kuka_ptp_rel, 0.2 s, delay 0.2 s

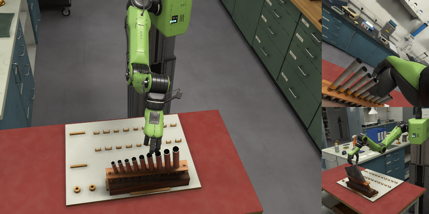R joints 53 20 74 -94 13, 675 -368 1199, -4 -6 -100, 89 -45 0, 28, tips 15 25 125, 24 68 126, 7 69 126, -10 40 66. Torso joints 867. Base. Camera 1409 -763 2167, -64 36 -68, 43 90 6

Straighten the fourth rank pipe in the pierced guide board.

PTP_REL {A1 0.86, A2 0.32, A3 -2.78, A4 1.85, A5 -1.07}
GRIP(28.1)
